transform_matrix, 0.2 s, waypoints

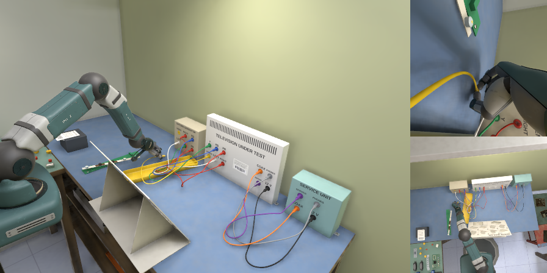R 705 227 9, 60 -31 -74, 46 89 0, 0, tips 18 36 106, 20 57 108, 7 44 67. Base. Camera 16 -795 720, 63 65 -43, 73 -68 5
matrix: -0.660 0.459 0.595 0.705 0.339 0.889 -0.308 0.227 -0.670 -0.002 -0.742 0.009; gripper: 0.000; thumb: 0.018 0.036 0.106; index: 0.020 0.057 0.108; middle: 0.007 0.044 0.067
base: 0.000 0.000 0.000

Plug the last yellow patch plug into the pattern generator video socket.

matrix: -0.682 0.419 0.599 0.703 0.275 0.906 -0.321 0.232 -0.678 -0.054 -0.734 0.024; thumb: 0.019 0.047 0.101; index: 0.021 0.046 0.102; middle: 0.007 0.043 0.064
